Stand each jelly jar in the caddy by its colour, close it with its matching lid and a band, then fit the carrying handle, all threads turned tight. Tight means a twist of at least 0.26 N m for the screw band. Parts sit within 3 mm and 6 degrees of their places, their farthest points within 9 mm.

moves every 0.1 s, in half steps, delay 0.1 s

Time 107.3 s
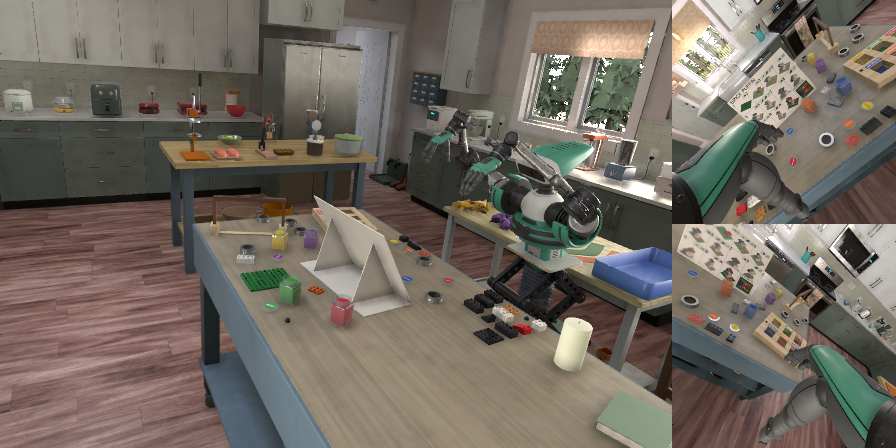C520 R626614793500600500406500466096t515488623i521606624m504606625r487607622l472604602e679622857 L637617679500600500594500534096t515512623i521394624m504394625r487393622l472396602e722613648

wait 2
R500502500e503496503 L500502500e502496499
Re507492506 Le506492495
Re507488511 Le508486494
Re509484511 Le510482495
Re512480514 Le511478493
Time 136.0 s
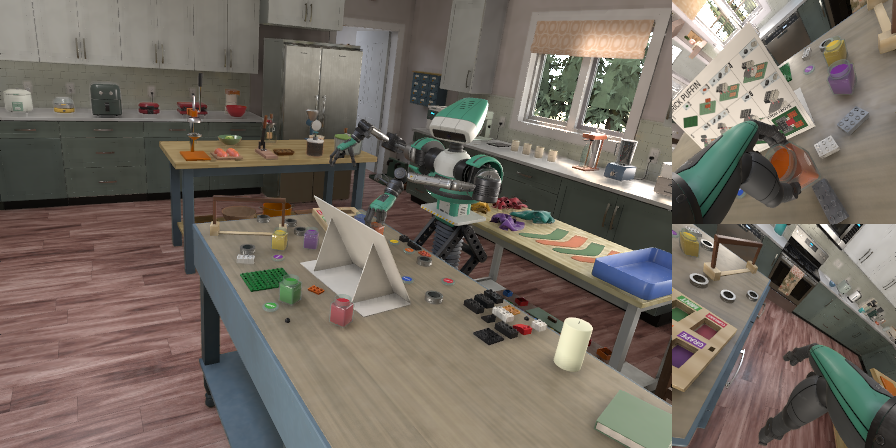C520 R520642849500600500403500477096t515488623i523606624m506606625r490540566l479539560e590620922 L549661695500600500574500567051t515487624i524421625m506421626r490459557l478459551e650616688

R498518513 L482444601500514500500t502471494i499515498m500515496r500499499e461468520
L482456607500516500500t502468492i499516497m500517495e452472525
L481472612500516500500t502467492e451482526
L481488615501516499500t502468492m499516495e446486530
L480494614500516500500t502469493e445488535
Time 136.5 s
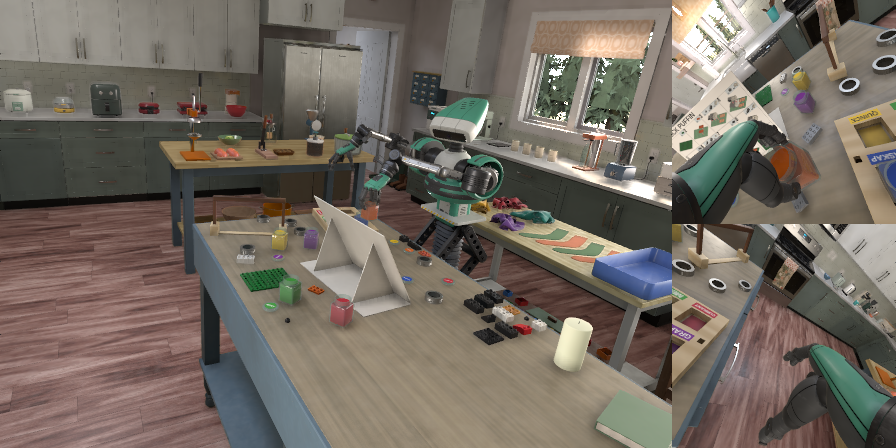C520 R519647853500600500402500481096t515488623i523606624m506606625r490540566l479539560e594620924 L544649724500600499583501555050t515486624i524422625m507421626r490457556l478459551e636609695

L480496614500516500500t502471494i498515498m499515496e443490539
L480498617500516500500t502473495i498514498m499514497e439494546
L481498618500514500500t502475495i499512498m500513497e439494551
R501500501 L481498615500514500500t501477496i499511498m500512497e441490557
L481506612500516500500t501478496m500511497e445498556
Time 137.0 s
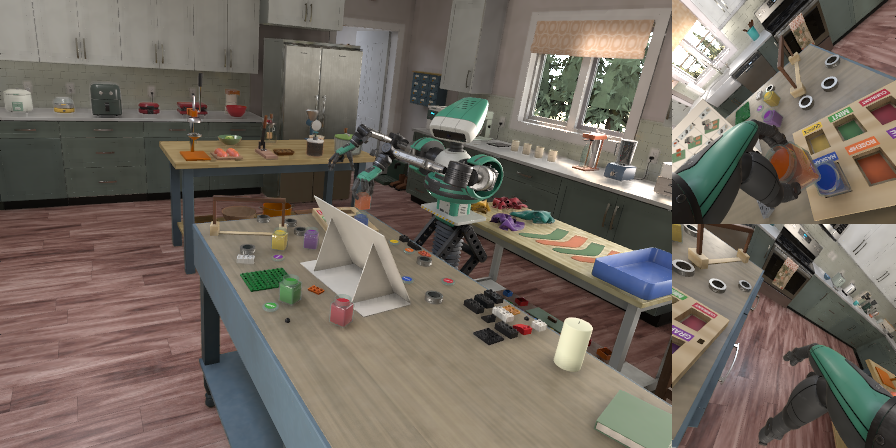C520 R519647853500600500402500481096t515488623i523606624m506606625r490540566l479539560e594620924 L539649751500600499589500545050t515487624i524421626m506421626r490457556l478459551e624608704

Re500502500 L482518610500516500500e447502557
L485542593501516501500t502476496m499512497e459512546
L492580565500514500500t502472494i499514498m499514496e471534530
L494582532501512501500t502468493i499516498m499516496e482538513
L500570511t502467492i499516497m500516495e494532500
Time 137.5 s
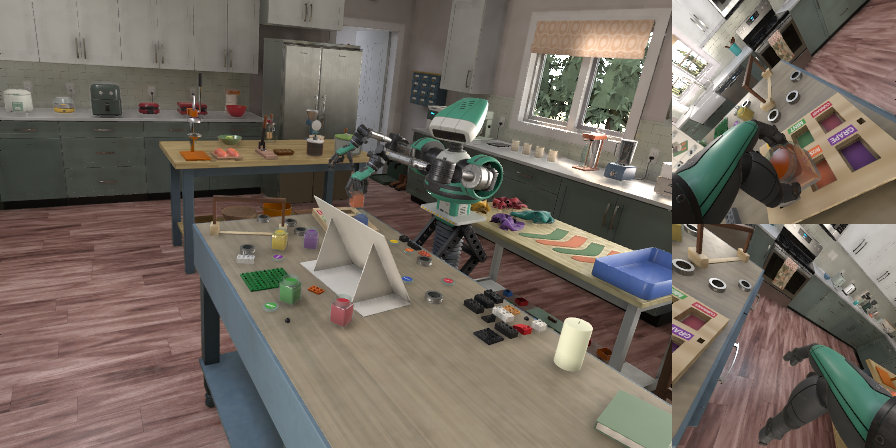C520 R519647853500600500402500481096t515488623i523606624m506606625r490540566l479539560e594620924 L535658776500600499595500532050t515487624i524421625m506421626r490457556l478459551e612610717

L501542499501504501500e500522494
Lt502469493e502508496
hold
L501498501t502471494i499514498m499514496
Lt502473495i499512498m499513497
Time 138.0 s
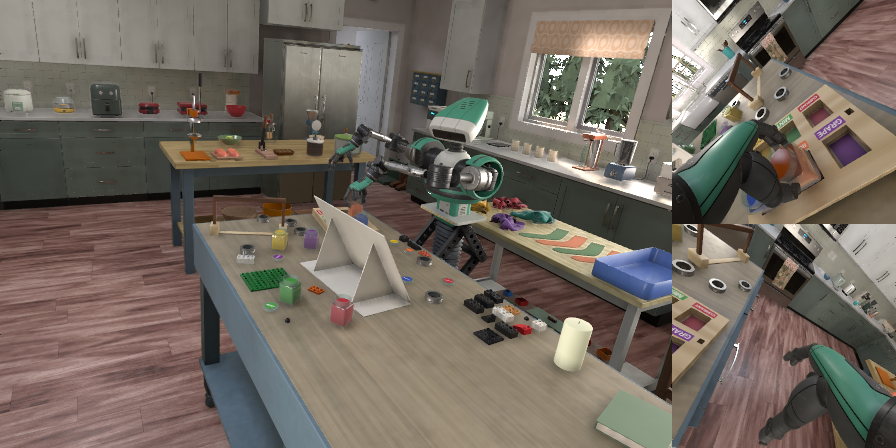C520 R519647853500600500402500481096t515488623i523606624m506606625r490540566l479539560e594620924 L535668778500600499596501529050t514487624i524422625m507422625r490457556l478459551e611615717

L499500499497500500500t502474495
L497502497497498500500t502475495m500512497
L496506498497498500500i499512498
L497508500497498500500t502476496
L500508500t502474495m499513497
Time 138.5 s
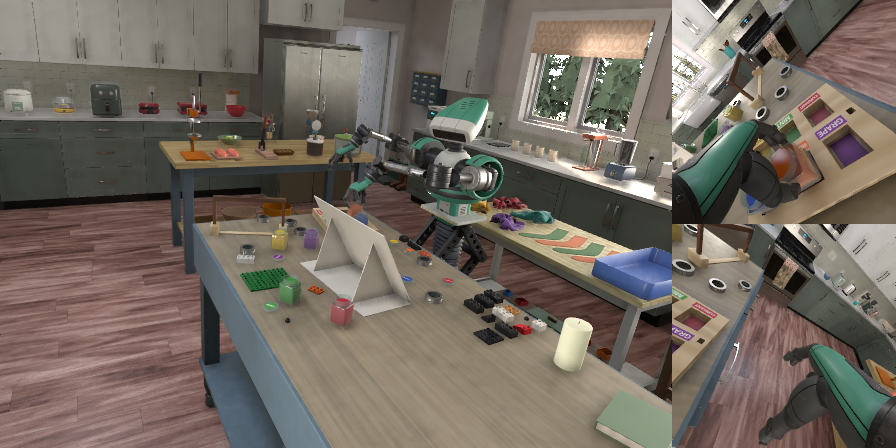C520 R519647853500600500402500481096t515488623i523606624m506606625r490540566l479539560e594620924 L534670777500600498596501529050t515487624i524422625m507422626r490457556l478459551e611615717

L500508500t502473495i498513498
L501510499
L503510500
L501510501t502472494m500514496
L500508500
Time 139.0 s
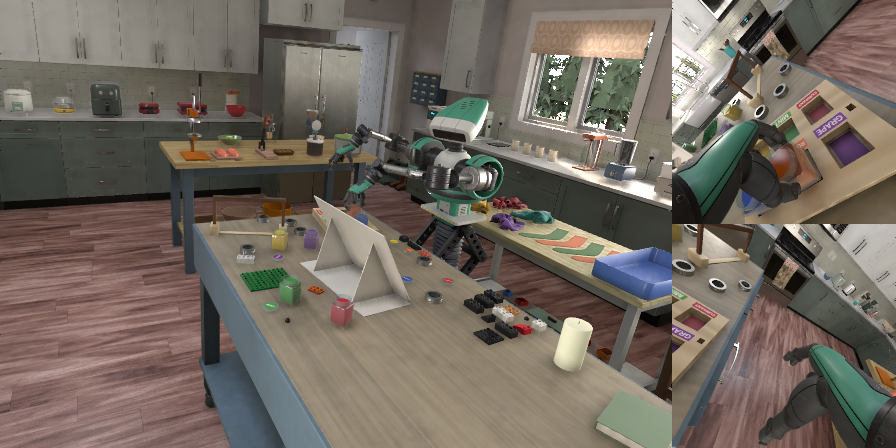C520 R519647853500600500402500481096t515488623i523606624m506606625r490540566l479539560e594620924 L534673777500600497595501530050t515487624i524422625m506422626r490457556l478459551e610617718

L500510500
L501510499
L501510501
L500508500
L500508500
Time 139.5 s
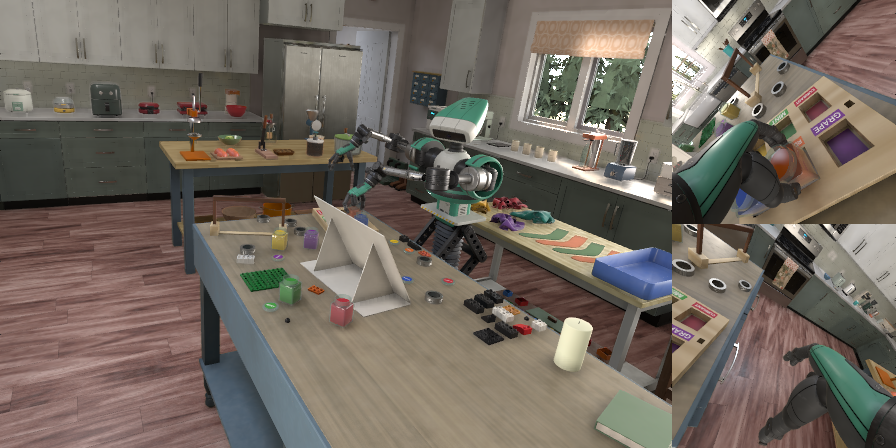C520 R519647853500600500402500481096t515488623i523606624m506606625r490540566l479539560e594620924 L534676777500600497595501530050t515487624i524422625m506422626r490457556l478459551e610618718

L501508499
L503506500
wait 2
Lt502474495i499513498m499513497
L500502500500498500500t501487499i500506500m500507499
Lt500501500i500499500m501500500
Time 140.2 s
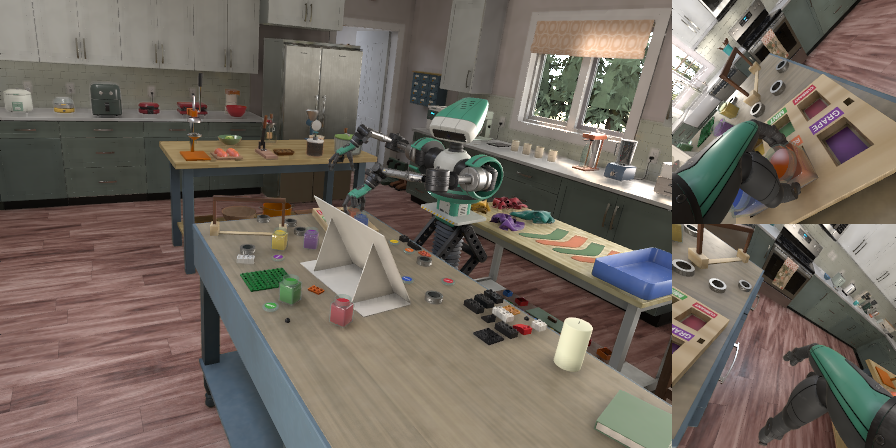C520 R519647853500600500402500481096t515488623i523606624m506606625r490540566l479539560e594620924 L534677777500600497595501530050t515487624i524421625m506421626r490457556l478459551e610619718

L501500501500498500500m500499500
Lt500501500i500498500m500498500
Lt500501500i500498500m500498500
Lt500503500i500497500m500497500
Lt500506500i500494500m500494500r500502503l501502502
Lt500504500i500496500m500495500r500502506l501502505
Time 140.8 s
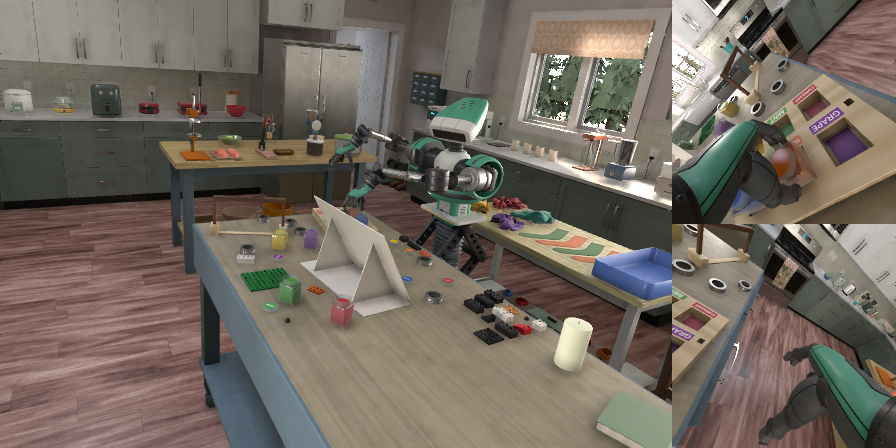C520 R519647853500600500402500481096t515488623i523606624m506606625r490540566l479539560e594620924 L534678777500600497595501531057t514490624i524418626m507418626r490457556l478459551e610619718

Lr500502506l500501504
R502498496 Lt501500500r500500503l500501503
R505498479500494500500 Lt501499500r500500502l500500502
R509496456500488500500 L499496499r500500502
R514494430500482500500 L499480499r500500502l501500502
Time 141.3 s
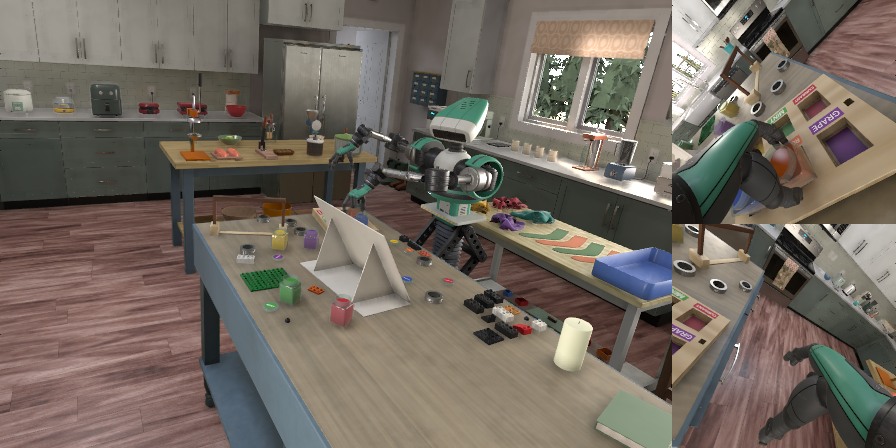C520 R519647851500600500402500480096t515488623i523606624m506606625r490540566l479539560e593620923 L534677777500600497595501531065t515493624i524414626m507413626r490460562l478461556e610619718

R518494410500478500500 L501460499r500500502e501474501
R520498400500476500500 L501448499r500500502l500500502
R518502404500478500500 L505442493r500500502
R514506424500482500500 L518440472501498499500
R511506447499486499500 L535438449
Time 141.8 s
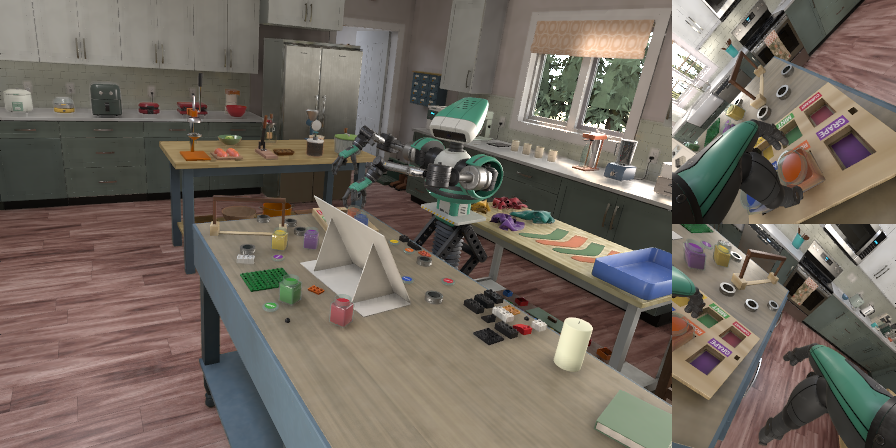C520 R524646828500600501408500461096t515488623i523606624m506606625r490540566l479539560e577621913 L534666776500600497595501531064t515493624i524414626m507413626r490460566l478461559e612613716

R507504472 L550450427500496500500
R505500490 L557464415500496500500e566486430
L559470410501494499500e578488431
L560472409e582492435
L562474410501496499500e586500440
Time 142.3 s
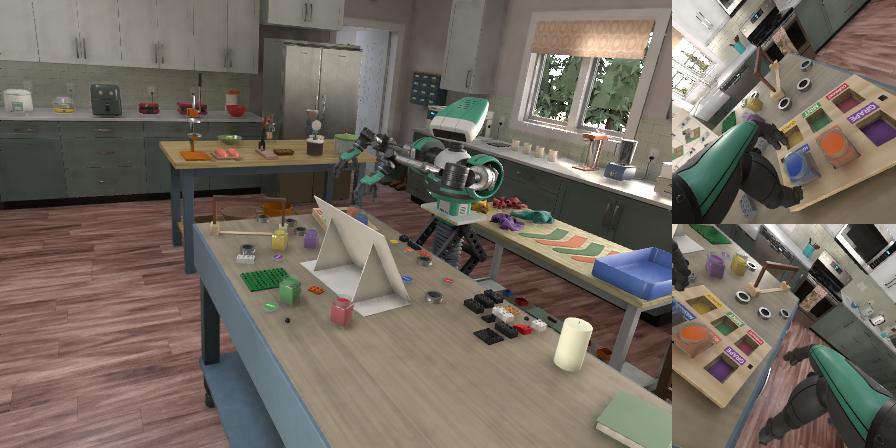C520 R525647823500600500410500457096t515488623i523606624m506606625r490540566l479539560e575621912 L546656759499600498594501534064t515493624i524414626m507413626r490460566l478461559e625609702

L560476409501496499500e590504447
L560474409501496499500e594502454
L560476409501496499500e593506463
L559468410501496499500e595506470
L559470410501496499500m500501500e597508476
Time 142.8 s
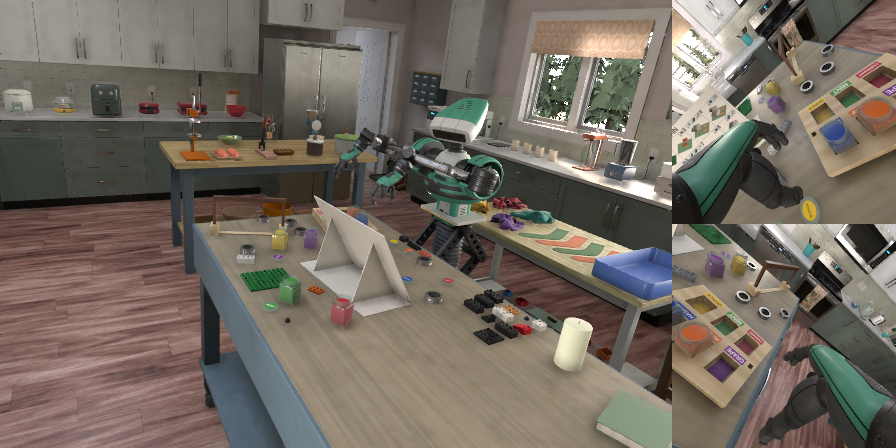C520 R525647823500600500410500457096t515488623i523606624m506606625r490540566l479539560e575622912 L561650735499600499593501538064t515493624i524414626m507413626r490460566l478461559e649610689

L559474410501496499500e596512483
L559472410500496500500
L559474410500494500500
L557476415
L547478430501496499500
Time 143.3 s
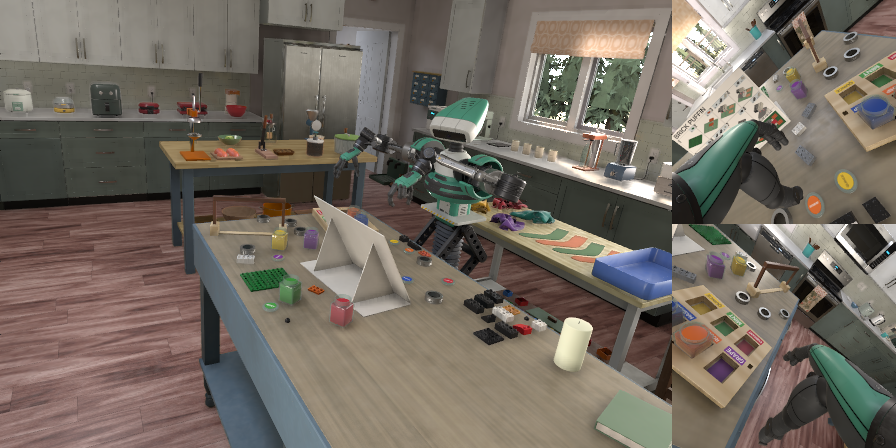C520 R525647823500600500410500457096t515488623i523606624m506606625r490540566l479539560e575621912 L578642710499600500591501542064t515493624i524414626m507414626r490460566l478461559e678615685

L532484449
R500500500 L517492474
hold
hold
hold
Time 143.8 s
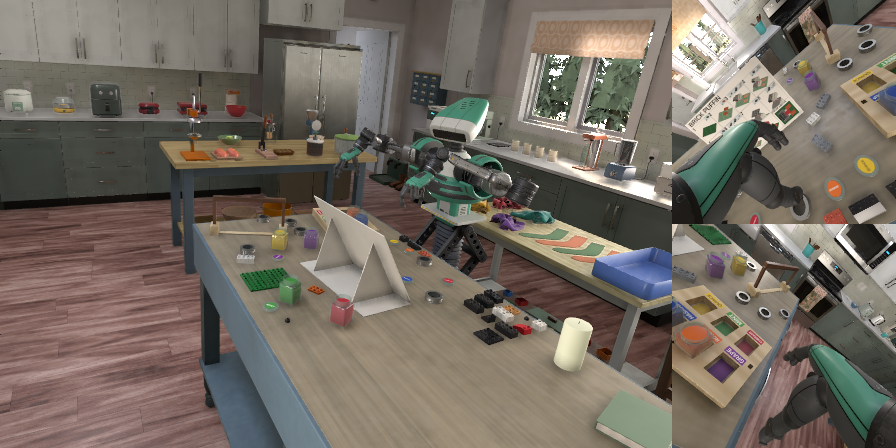C520 R525647823500600500410500457096t515488623i523606624m506606625r490540566l479539560e575621912 L584640701500600500590500543064t515493624i524414626m507414626r490460566l478461559e684616685

hold
hold
B500498502
B499494504
B497489507
B496485510
